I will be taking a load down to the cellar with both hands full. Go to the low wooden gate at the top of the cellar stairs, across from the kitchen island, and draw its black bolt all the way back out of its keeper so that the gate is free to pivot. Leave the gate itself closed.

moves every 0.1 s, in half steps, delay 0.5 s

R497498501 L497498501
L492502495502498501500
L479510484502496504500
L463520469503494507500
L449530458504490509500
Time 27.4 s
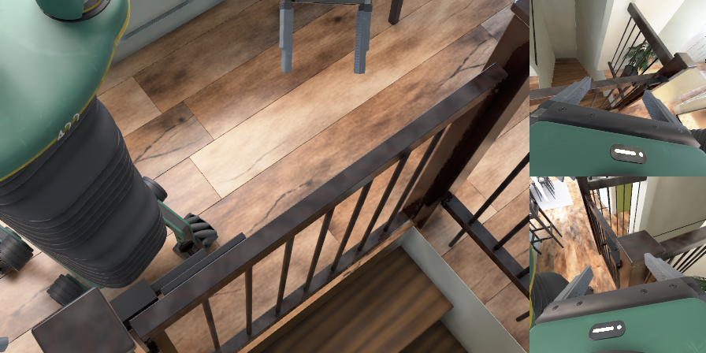C566 R413723301581555521535483408110e363623332 L527717393499559419402482489110e464631442

L436536448506488513500
L426540441508486514500
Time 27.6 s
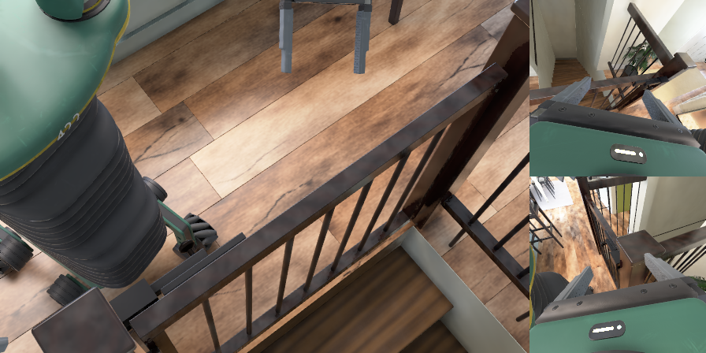C566 R413723301581555521535483408110e363623332 L527717392499559419402482488110e464631442

L423542439508486514500
L422540436508486514500
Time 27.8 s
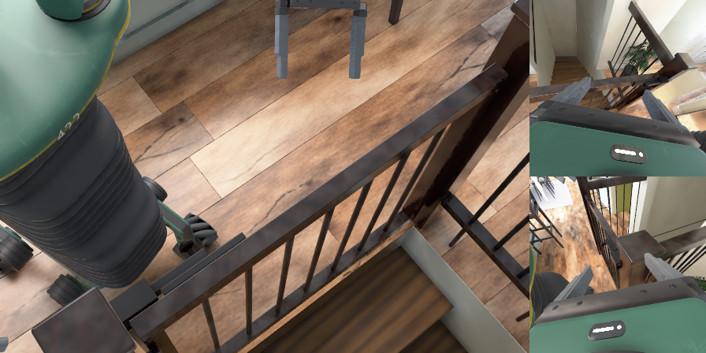C566 R413723301581555521535483408110e363623332 L525719390499560420403481486110e463631441

L422542436508486514500
L424544437506486516460
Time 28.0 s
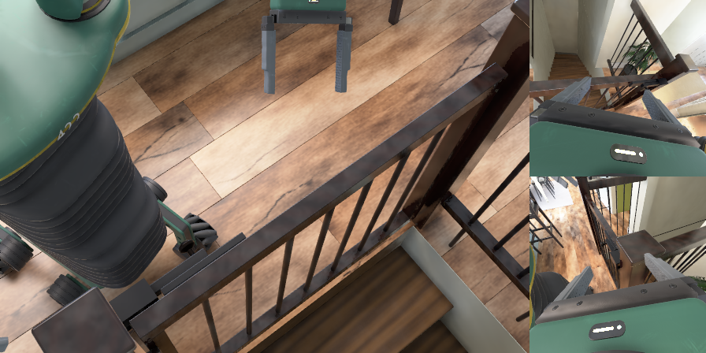C566 R413723301581555521535484408110e363623332 L519723385500561421404477482110e461629439

L425546438506486516460
L425548438508486514460
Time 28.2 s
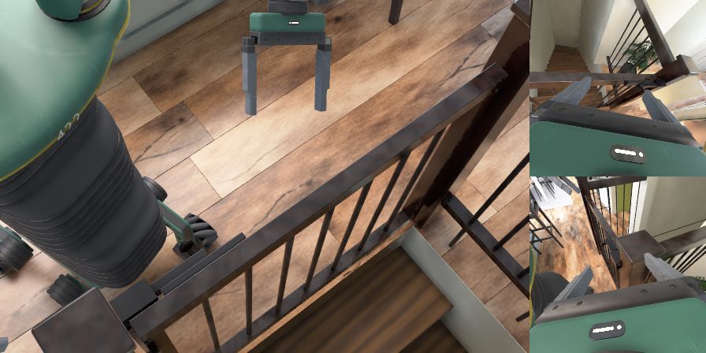C566 R413723301581555521535484408110e363623332 L511727378501563423407472476110e458627437

L427552439508486514471
L431556442508484514500
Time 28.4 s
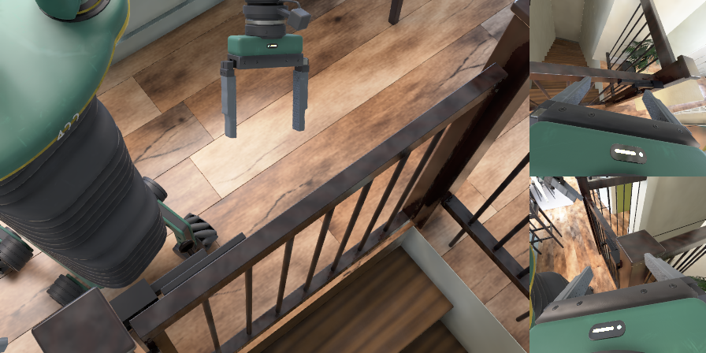C566 R413723301581555521535484408110e363623332 L503732371502565424410468471110e455626435

L441556448508486514500
L452552456506488513500
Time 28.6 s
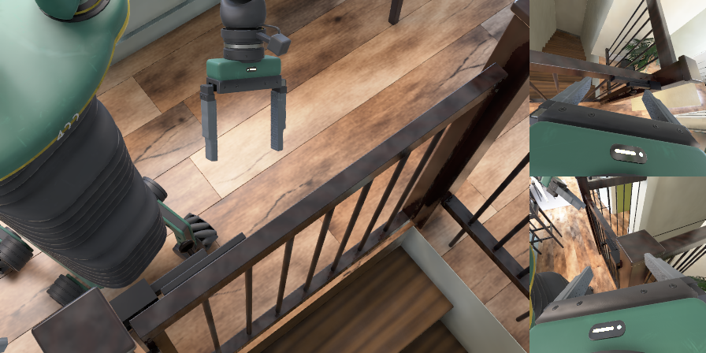C566 R412723301581555521535484408110e363623332 L495737364502567426414463465102e454626432

R501496503 L467544467504490509500
L478534479503492507500
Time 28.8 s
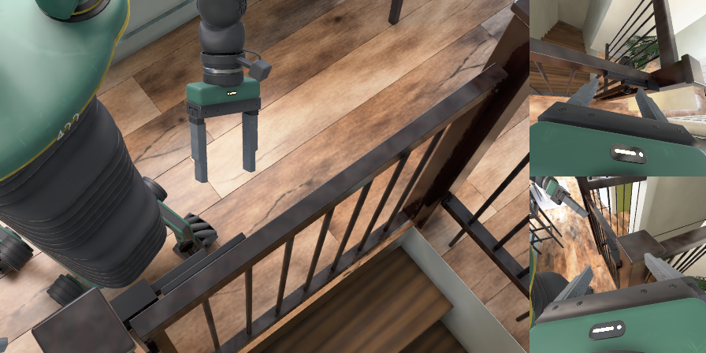C566 R413723301581555521535484408110e363623332 L487743357502570428418460459073e455627428

L489518488
L495506497
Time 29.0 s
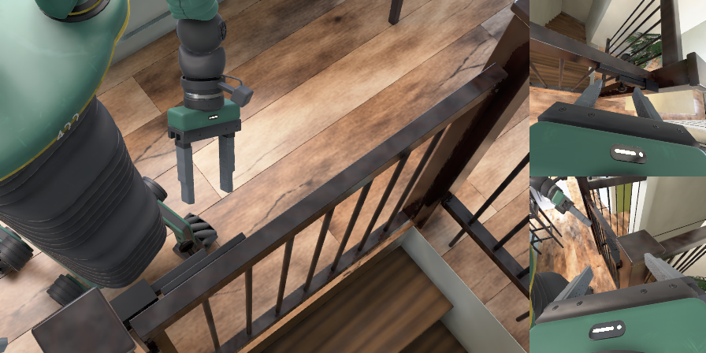C566 R412723301581555521535484408110e363623332 L479750351502572430423457453066e457629424

L499498502
hold
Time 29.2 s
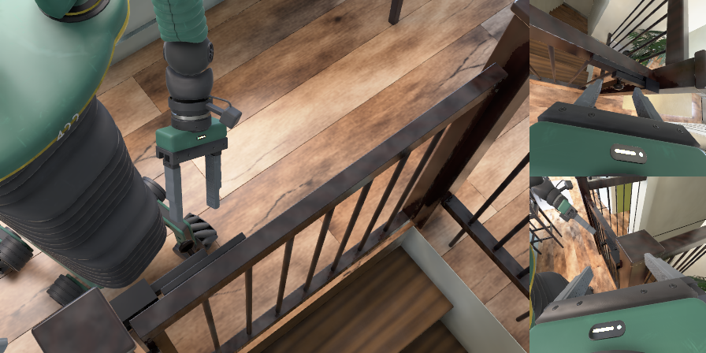C566 R413723300581555521535484408110e363622332 L474757345501574432428454449066e461633416

hold
hold
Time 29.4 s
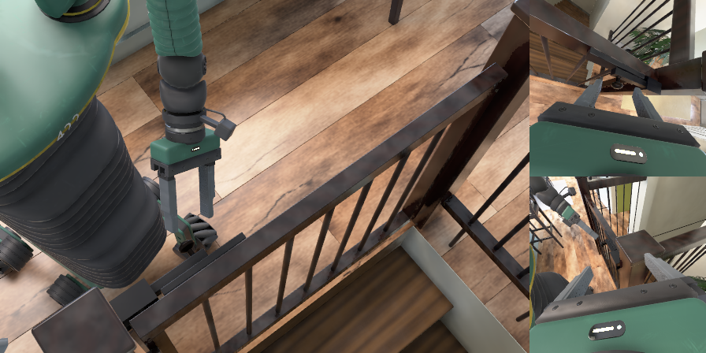C566 R413723301581555521535484408110e363622332 L473759344501574433429453447066e462634414

hold
L500494504
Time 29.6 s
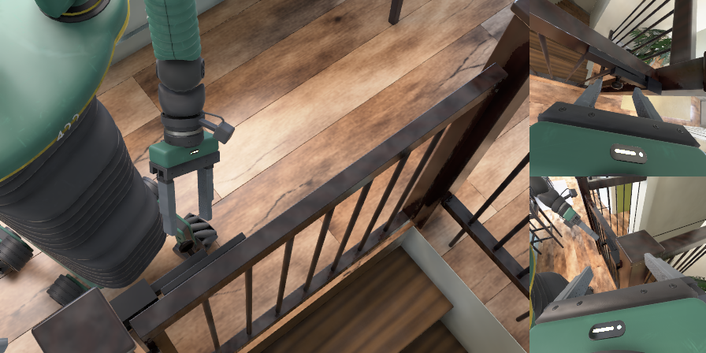C566 R413723301581555521535484408110e363622332 L472760343501574433429453447066e462635412

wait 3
L498512492
L496528481
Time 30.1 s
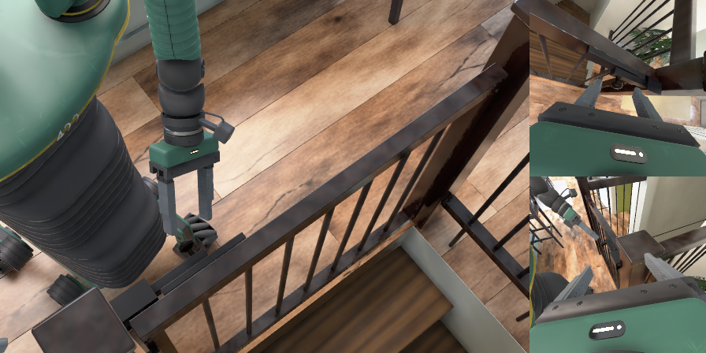C566 R413723301581555521535484408110e363622332 L473760343501574433429453447066e462635412

L491540473
L492542469500500500488
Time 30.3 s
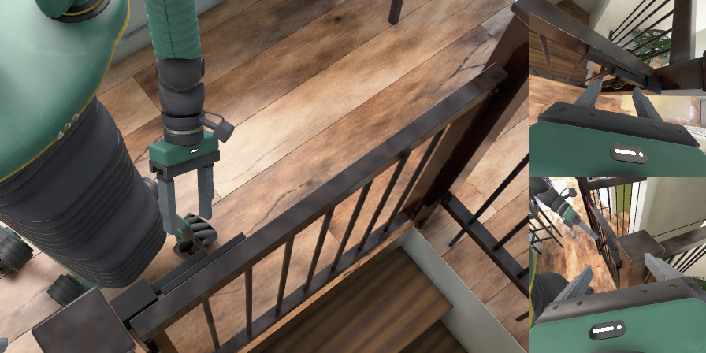C566 R413723301581555521535484408110e363622332 L472759344501574433429453447066e462635413

L493536474
L495526482
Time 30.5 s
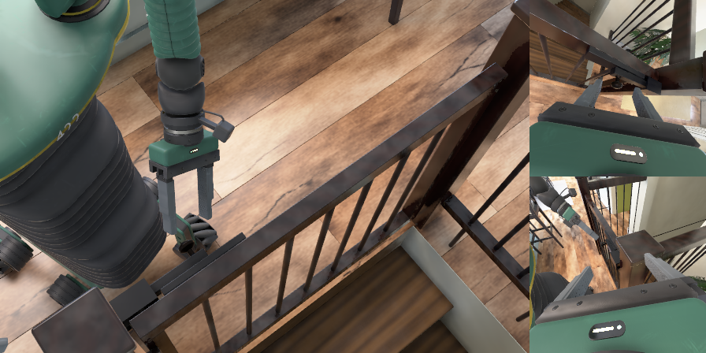C566 R413723301581555521535484408110e363622332 L472759344501574433429453447066e462635413

L495512492
hold
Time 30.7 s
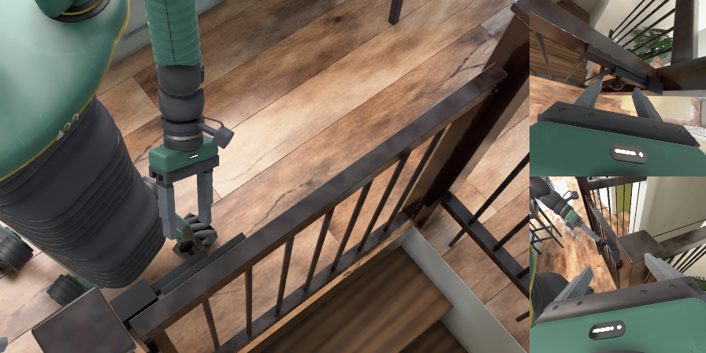C566 R412723301581555521535483408110e363622332 L472762341501574433429453447066e464637409

hold
L501498503500500500460
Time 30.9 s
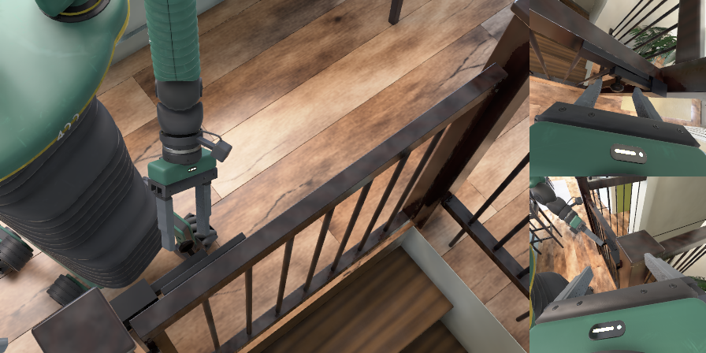C566 R413723301581555521535484408110e363622332 L471768338501574433429453447059e466642404

L501498503500500500460
L499498502500500500460
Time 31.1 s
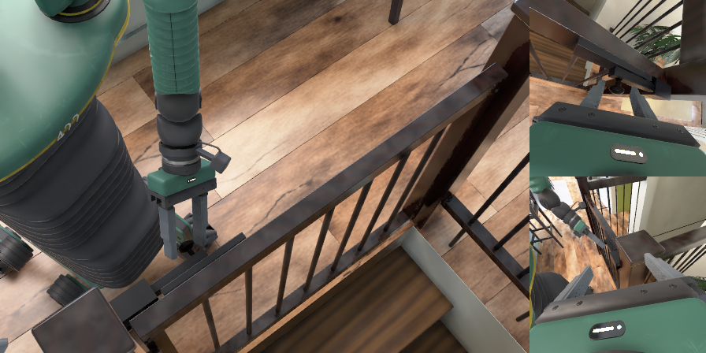C566 R413723300581555521535484408110e363622332 L471771335501574433429453447054e467645401

L499496502500500500463
hold
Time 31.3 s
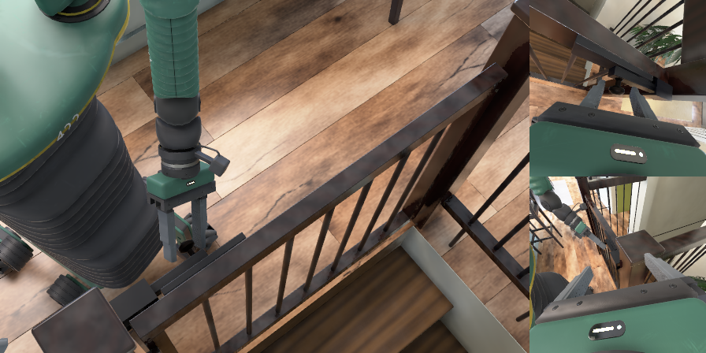C566 R413723301581555521535484408110e363622332 L470771335501574433429453447054e467645400

hold
L499496502
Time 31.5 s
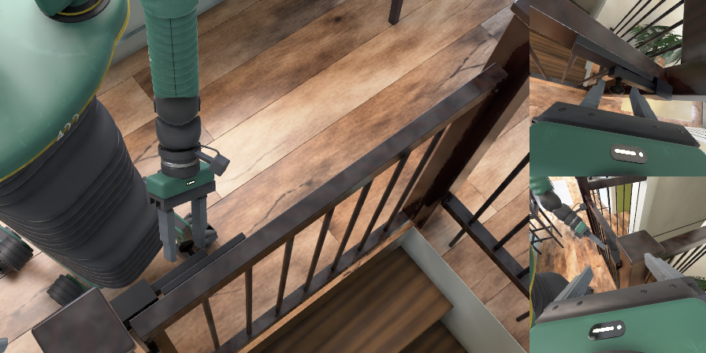C566 R413723301581555521535484408110e363622332 L470771335501574433429453447052e467645400

L503494507
L510494511
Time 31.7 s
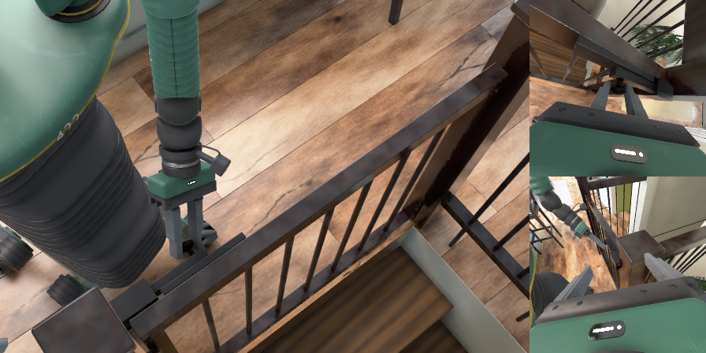C566 R413723301581555521535484408110e363622332 L471772335501574433429453447032e467645400

L521494518
L535494527
L543494532498498499500
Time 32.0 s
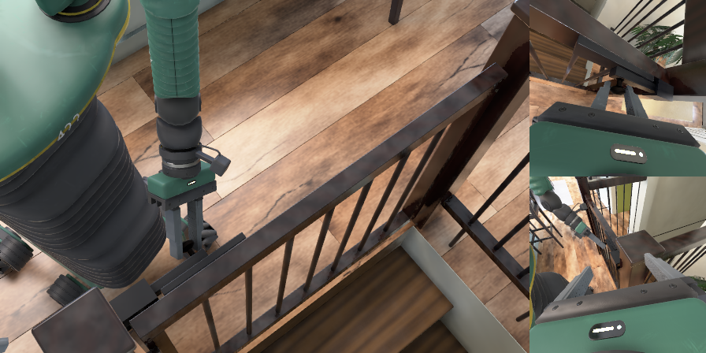C566 R413723301581555521535484408110e363622332 L471772335501574433429453447031e467645400

L547494535
L545496533
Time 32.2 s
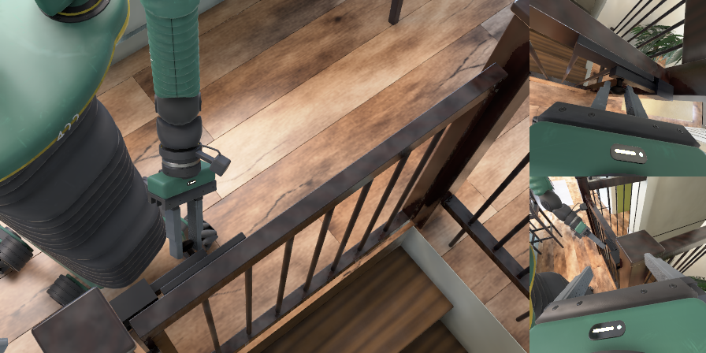C566 R412723300581554521535484408110e363622332 L471772335501574433429453447031e467645400

L540496530
L535496527
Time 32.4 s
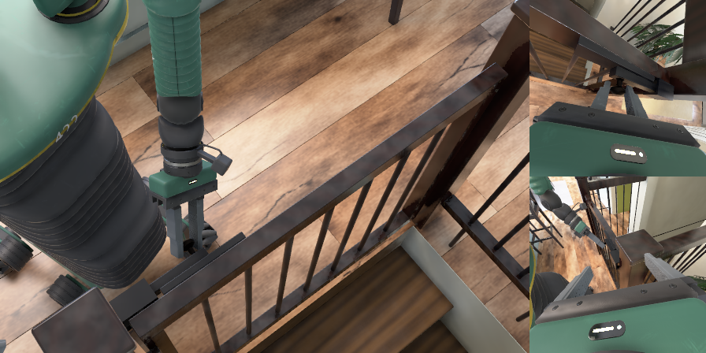C566 R412723300581554521535484408110e363622332 L472772336500575433429453447031e468645401

L534496524
L531496522
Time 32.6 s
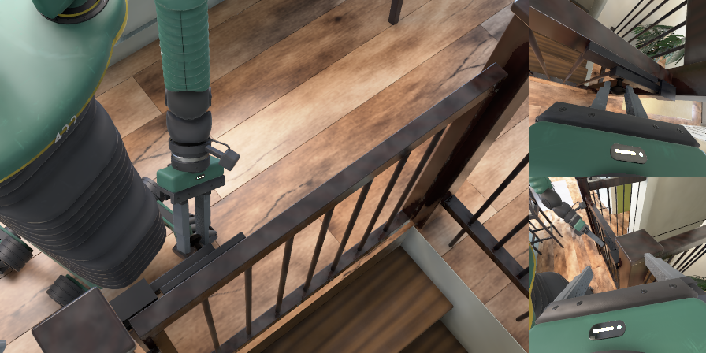C566 R412723300581554521535484408110e363622332 L475772339500574433429453448031e470646404

L528496520
L523496517
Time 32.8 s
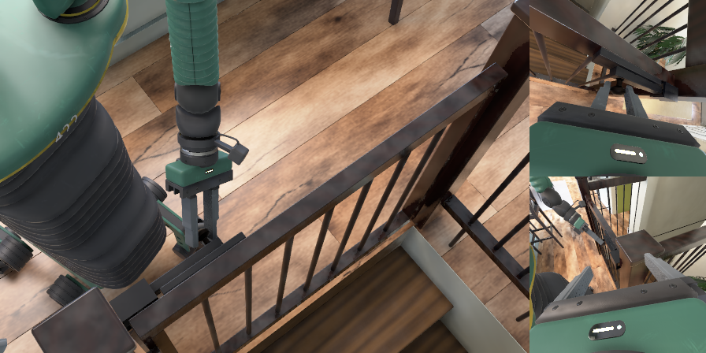C566 R412723300581554521535484408110e364622332 L478772341500574433429453448031e472646407

hold
hold
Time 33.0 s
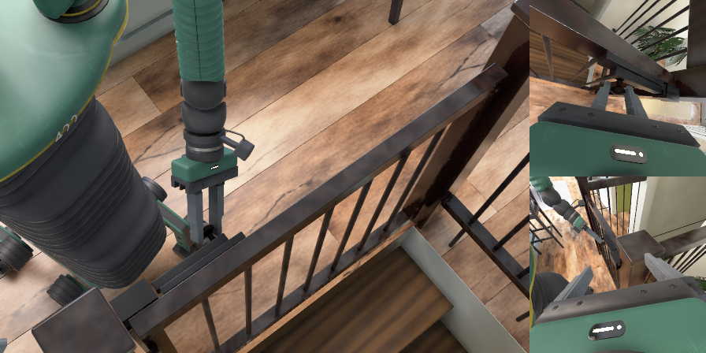C566 R412723300581554521535484408110e364622332 L480772343499574433429452448031e474646409

hold
L512496508501496498513
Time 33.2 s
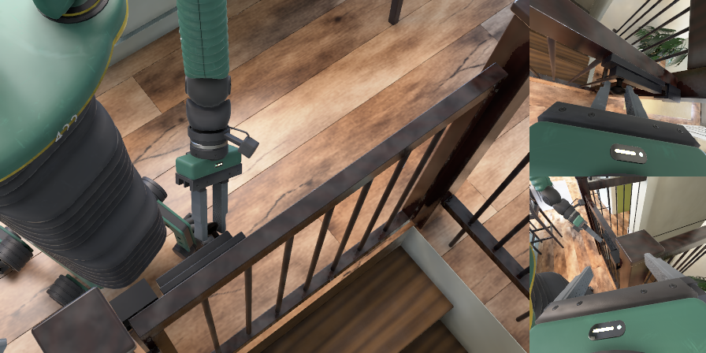C566 R412723300581554521535484408110e364622332 L481772344499574433429452448031e474646410

L505496503501496498521
L499496502
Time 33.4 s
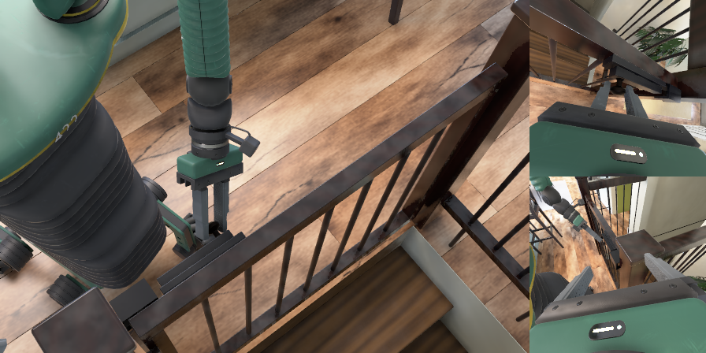C566 R412723300581554521535484408110e364622332 L482772344499574433429452448031e475646410

L497496501
hold
L497496501500500500540
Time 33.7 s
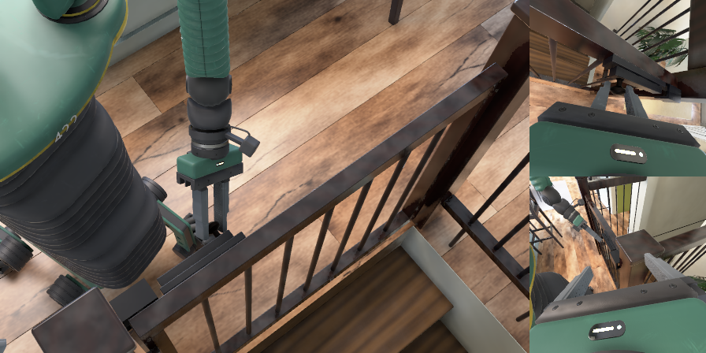C566 R412723300581554521535484408110e364622332 L482772344500574433429452448031e475646410

L500488507500500500540
L502476515498500499540
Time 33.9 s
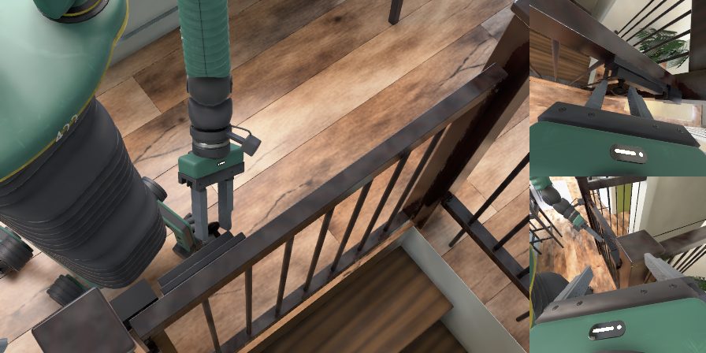C566 R413723301581555521535484408110e364622332 L482772344501574433430453447051e474646410

L504460524498500499529
L505444529
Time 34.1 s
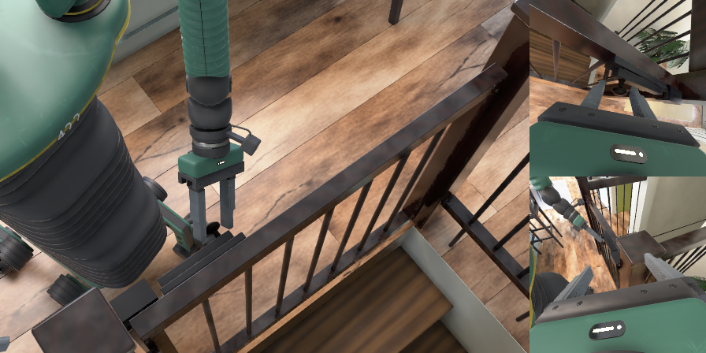C566 R413723301581555521535484408110e364622332 L483772344501574433430453447052e474646410

L505430529
L506426528
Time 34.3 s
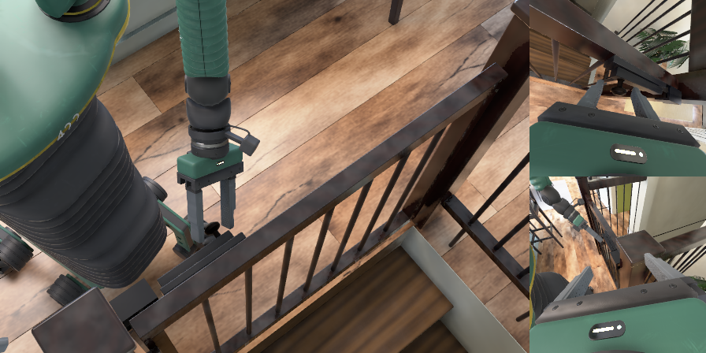C566 R413723301581555521535484408110e364622332 L482771344501574433430453447066e473645409

L503430521
L503440514
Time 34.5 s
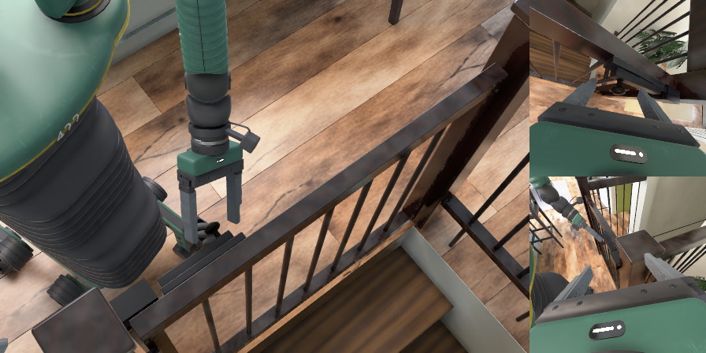C566 R413723300581555521535484408110e363622332 L482769345501574433429453447095e472644411

L502456508
L500470504
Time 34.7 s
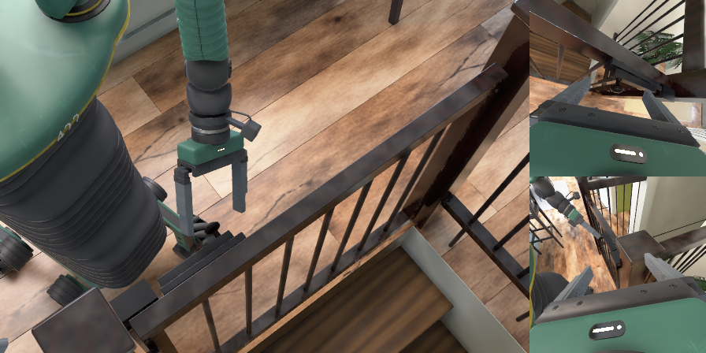C566 R413723301581554521535484408110e363622332 L483764348502574433429453447110e469639416

hold
L501494503
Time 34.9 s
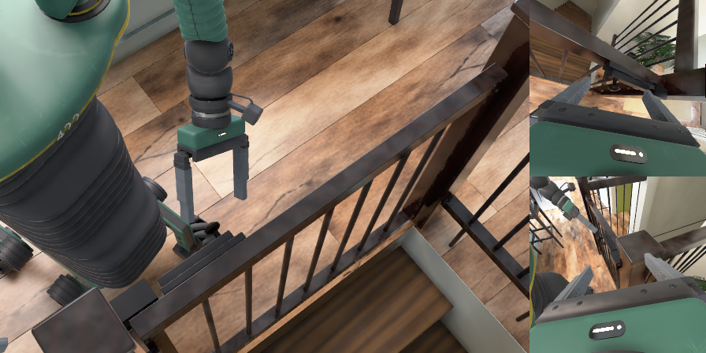C566 R413723301581554521535484408110e363623332 L484756351502574433429453447110e464633421

hold
hold
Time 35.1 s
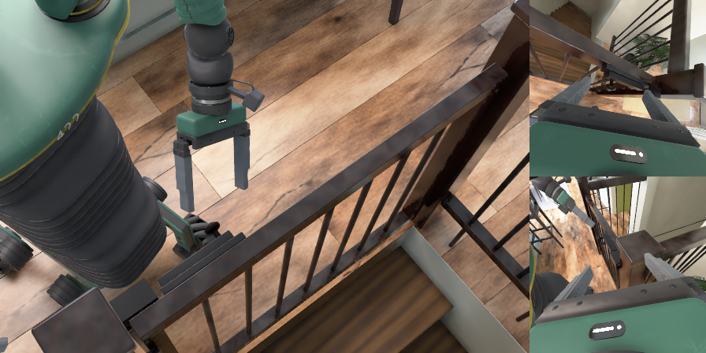C566 R413723301581554521535484408110e363623332 L484749352502574433429453447110e459629425

hold
hold
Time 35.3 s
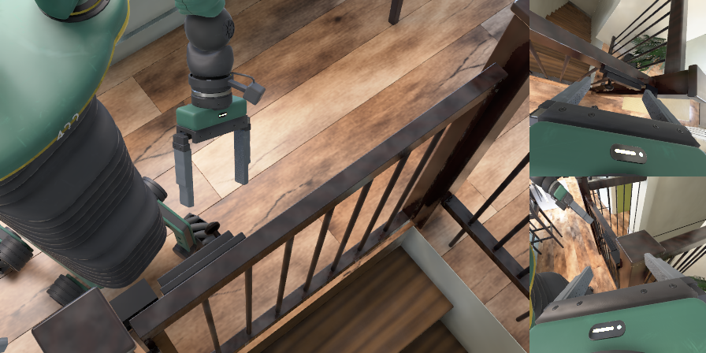C566 R413723301581554521535484408110e363623332 L484746353502574433429453447110e456627426

hold
hold
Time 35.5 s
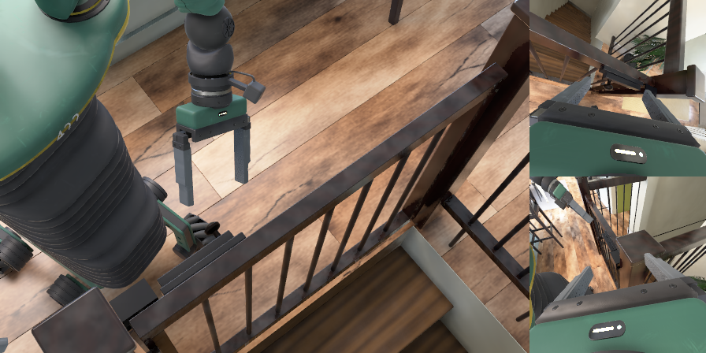C566 R413723301581555521535484408110e363622332 L484746353502574433429453447110e455627426

hold
hold
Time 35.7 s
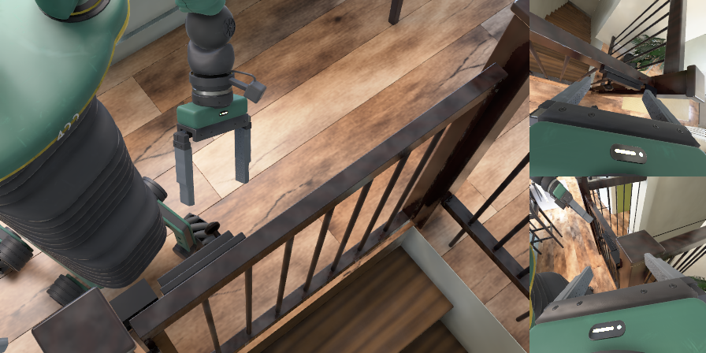C566 R413723301581555521535484408110e363622332 L484746353502574433429453447110e456627426

hold
hold
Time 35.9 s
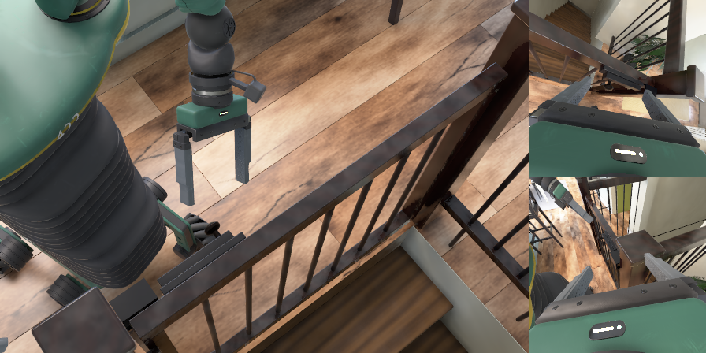C566 R413723301581555521535484408110e363622332 L484746353502574433429453447110e456627426

hold
hold
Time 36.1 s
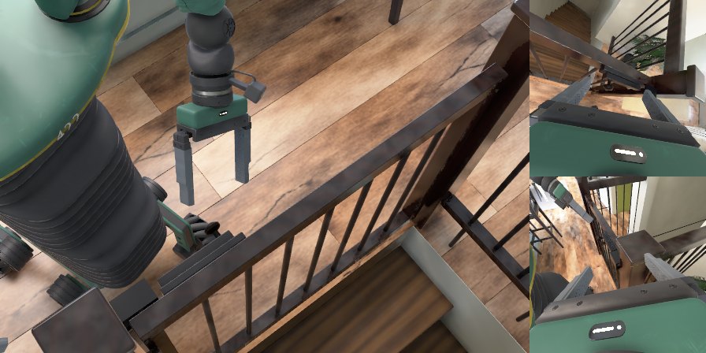C566 R413723301581555521535484408110e363622332 L484746353502574433429453447110e456627426

hold
hold
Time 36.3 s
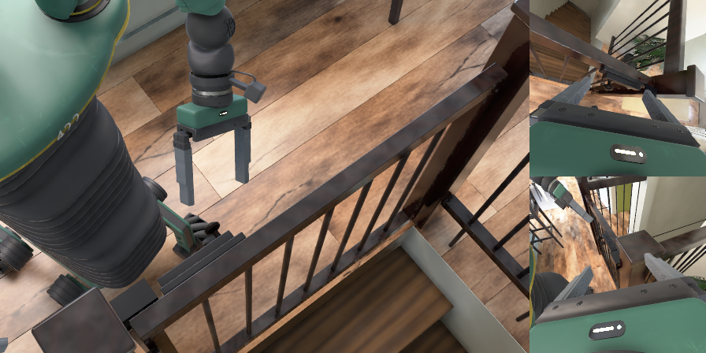C566 R413723301581555521535484408110e363622332 L484746353502574433429453447110e456627426

done
